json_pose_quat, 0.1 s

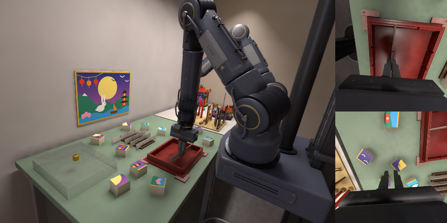R 440 -131 118, 0 1 -100, 0 100 1, 14. L 319 126 37, 0 0 -100, 100 6 0, 2. Base. Camera 27 704 404, 53 -80 -27, -81 -58 10
{"right": {"position": [0.440, -0.131, 0.118], "rotation": [0.000, -0.001, 1.000, 0.003], "gripper": 0.014}, "left": {"position": [0.319, 0.126, 0.037], "rotation": [0.000, 0.684, 0.729, 0.003], "gripper": 0.002}, "base": [0.000, 0.000, 0.000]}

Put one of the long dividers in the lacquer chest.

{"right": {"position": [0.440, -0.131, 0.119], "rotation": [0.000, -0.001, 1.000, 0.002]}, "left": {"position": [0.319, 0.126, 0.031], "rotation": [-0.001, 0.684, 0.729, 0.002], "gripper": 0.003}}
